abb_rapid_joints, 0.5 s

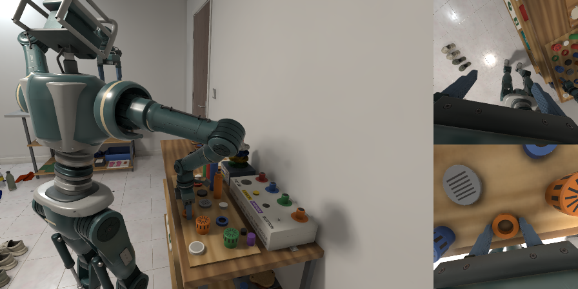R joints 50 84 -106 133 38 -58 115, 210 -333 23, 5 -6 -100, -73 -68 0, 53. L joints -24 134 58 105 135 -99 50, 353 221 504, 0 0 -100, 0 -100 0, 110. Torso joints 492. Base. Camera -439 -755 583, 86 40 -32, 44 -90 5
T_ROB_R: MoveAbsJ [49.8,83.8,-105.8,133.2,37.6,-58.1,114.8], vmax, fine, tool0;
T_ROB_R: g_MoveTo 53.5;
T_ROB_L: MoveAbsJ [-24.3,134.5,58.0,105.2,135.4,-98.8,50.3], vmax, fine, tool0;
T_ROB_L: g_MoveTo 110.0;
Set_torso [492.1];
Set_base [0.0,0.0,0.0];

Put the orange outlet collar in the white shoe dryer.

T_ROB_R: MoveAbsJ [50.9,86.1,-104.7,135.1,39.8,-59.1,112.8], vmax, fine, tool0;
T_ROB_R: g_MoveTo 37.0;
T_ROB_L: MoveAbsJ [-24.3,134.4,58.0,105.3,135.4,-98.8,50.3], vmax, fine, tool0;
